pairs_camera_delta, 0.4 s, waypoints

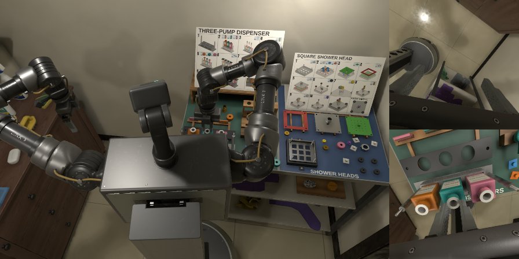R 59 -5 1294, 4 65 76, 99 10 -13, 22. L -493 -47 1170, 5 59 81, -17 -79 59, 110. Base. Camera 2057, -6 -59 -81

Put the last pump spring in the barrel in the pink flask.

R: position x=+54 y=-40 z=-25 rotation rx=+0.1 ry=+0.0 rz=+0.0 grip=+9 | L: position x=+0 y=+0 z=+0 rotation rx=+0.0 ry=+0.2 rz=+0.1 | base forward=+0 left=+0 turn_left=+0.0
